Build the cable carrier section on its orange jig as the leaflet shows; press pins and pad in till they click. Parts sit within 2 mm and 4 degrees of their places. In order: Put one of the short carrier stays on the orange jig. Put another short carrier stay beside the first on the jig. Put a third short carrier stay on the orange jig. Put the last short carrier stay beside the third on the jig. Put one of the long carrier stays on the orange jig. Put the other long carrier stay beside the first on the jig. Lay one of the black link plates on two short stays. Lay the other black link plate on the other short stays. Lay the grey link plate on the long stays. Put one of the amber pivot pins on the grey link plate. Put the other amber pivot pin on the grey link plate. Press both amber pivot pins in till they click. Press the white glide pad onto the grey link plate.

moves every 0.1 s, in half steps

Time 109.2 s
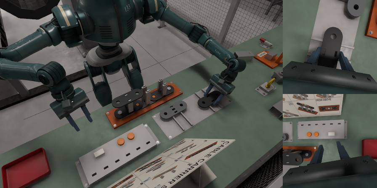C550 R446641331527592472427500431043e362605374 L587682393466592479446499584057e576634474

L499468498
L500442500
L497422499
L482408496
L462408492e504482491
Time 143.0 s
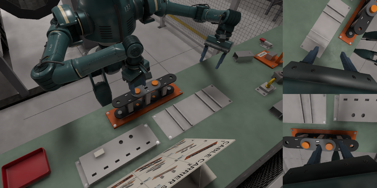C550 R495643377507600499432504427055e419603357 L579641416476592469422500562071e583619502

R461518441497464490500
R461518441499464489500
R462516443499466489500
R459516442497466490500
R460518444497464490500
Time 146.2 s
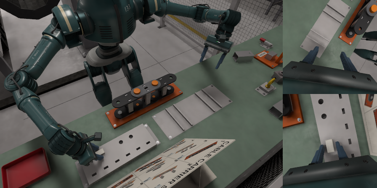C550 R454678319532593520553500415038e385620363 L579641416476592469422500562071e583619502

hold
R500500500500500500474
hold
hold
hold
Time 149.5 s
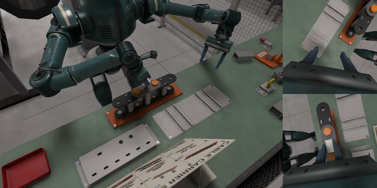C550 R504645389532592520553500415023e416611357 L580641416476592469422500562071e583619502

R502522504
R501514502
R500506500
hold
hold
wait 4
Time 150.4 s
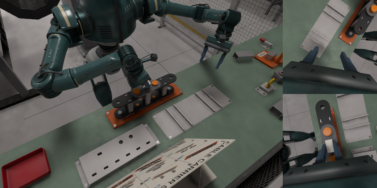C550 R504649389532592520553500415023e416613357 L579641416476592469422500562071e583619502

R500506500
R498512501
R498516501
R500514500
R500514500e497496499
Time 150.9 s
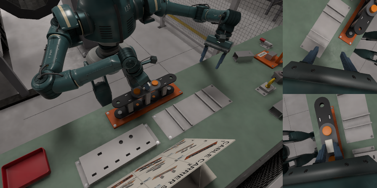C550 R504652389532592520553500415023e415614358 L579641416476592469422500562071e583619502

R500512500e497496499
R500506500e498504501
hold
hold
hold
R500510500
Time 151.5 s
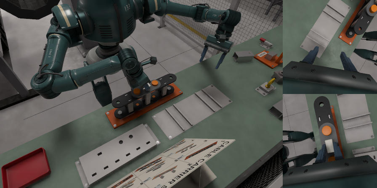C550 R504653389533592520553500415023e415614358 L579641416476592469422500562071e583619502

R500514500
R500518500
R500522500
R500524500
R500526500
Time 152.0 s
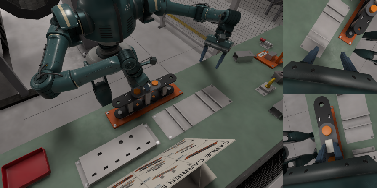C550 R504653389533592520553500415023e414614358 L579641416476592469422500562071e583619502

hold
hold
R498520501
R498512501
R500506500
R500502500499500503515
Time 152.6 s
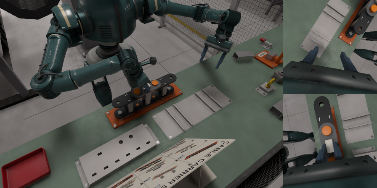C550 R504653389533592520553500415023e414614358 L579641416476592469422500562071e583619502

R500500500
hold
hold
hold
hold
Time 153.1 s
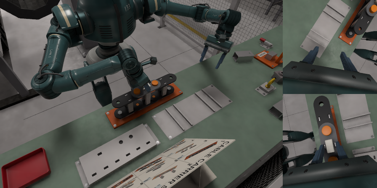C550 R504653389533592520553500415038e415614358 L579641416476592469422500562071e583619502

R497480499
R495456498500502500500
R491438496500508500500
R488434495500516500532
R489450497500526500500
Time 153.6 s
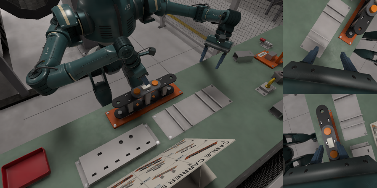C550 R502639388535592517544500410047e414608357 L579641416476592469422500562071e583619502

R489472497500532500500
R489482497500534500500
R487484497500534500500
R488484499500534500500
R489484497500534500500
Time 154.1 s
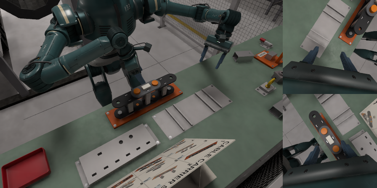C550 R499634388538592505513500401070e411604357 L579641416476592469422500562071e583619502

R489482497499534498500
R487484497499532498500
R486484498500534500500e496478500
R487482497500534500500e498472501
R487482497500534500500
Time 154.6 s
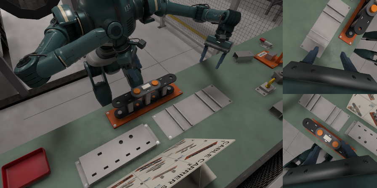C550 R495629387539592492481499402070e410598357 L579641416476592469422500562071e583619502

R487484497500534500500
R487484497500532500500
R487484497500530500500
R490488498500524500500
R493494499500516500500
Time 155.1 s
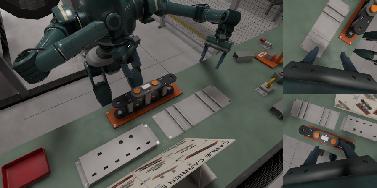C550 R492625387536592481455499411070e411593357 L579641416476592469422500562071e583619502

R496496500500508500500
R497498499500504500500
hold
hold
hold
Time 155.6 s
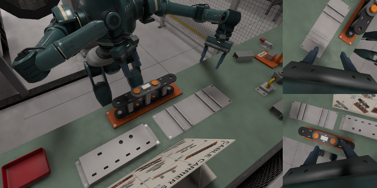C550 R492625387535592480452499412070e411592357 L579641416476592469422500562071e583619502

hold
hold
hold
hold
hold
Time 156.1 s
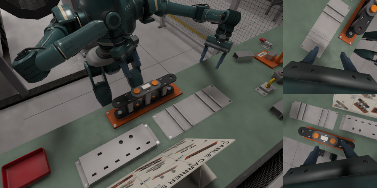C550 R492625387535592480452499412070e411592357 L579641416476592469422500562071e583619502

done
